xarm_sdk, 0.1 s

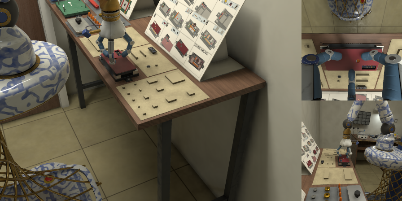R 391 17 841, 0 -1 -100, 51 86 -1, 51, tips 0 -34 135, 29 17 135, -29 17 135. Base. Camera 36 -980 1436, 36 72 -60, 89 -45 -2
arm.set_servo_cartesian([391.2, 17.1, 841.2, -179.6, 0.2, 149.6])
arm.set_gripper_position(306)
arm.move_thumb(0.0, -34.0, 134.9)
arm.move_index(29.0, 16.6, 134.7)
arm.move_middle(-28.8, 16.5, 135.1)
base.move(0.0, 0.0, 0.0)

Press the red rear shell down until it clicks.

arm.set_servo_cartesian([391.3, 17.1, 837.0, -179.6, 0.2, 149.6])
arm.set_gripper_position(308)
arm.move_thumb(0.0, -33.9, 134.9)
arm.move_index(29.7, 16.6, 134.6)
arm.move_middle(-29.6, 16.5, 134.9)
base.move(0.0, -0.1, 0.0)
